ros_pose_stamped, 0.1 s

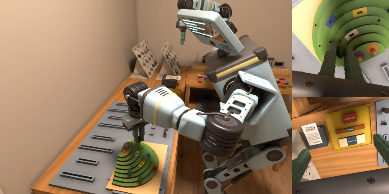R 352 -251 395, 0 0 -100, 0 100 0, 110. L 468 427 130, 0 0 -100, 71 71 -1, 15. Base. Camera 288 1016 635, 21 -86 -46, -97 -23 -2
right_pose: {position: {x: 0.3516, y: -0.2508, z: 0.3950}, orientation: {x: 0.000, y: -1.000, z: 0.000, w: 0.000}}
right_gripper: {position: 0.1100}
left_pose: {position: {x: 0.4681, y: 0.4269, z: 0.1295}, orientation: {x: -0.384, y: -0.923, z: 0.003, w: 0.001}}
left_gripper: {position: 0.0148}
base: {forward: 0.0000, left: 0.0000, turn_left: 0.000}

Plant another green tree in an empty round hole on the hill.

right_pose: {position: {x: 0.3516, y: -0.2511, z: 0.3950}, orientation: {x: 0.000, y: -1.000, z: 0.000, w: 0.000}}
left_pose: {position: {x: 0.4725, y: 0.4774, z: 0.1289}, orientation: {x: -0.383, y: -0.924, z: 0.000, w: 0.002}}
left_gripper: {position: 0.0109}
base: {forward: 0.0001, left: 0.0001, turn_left: 0.000}
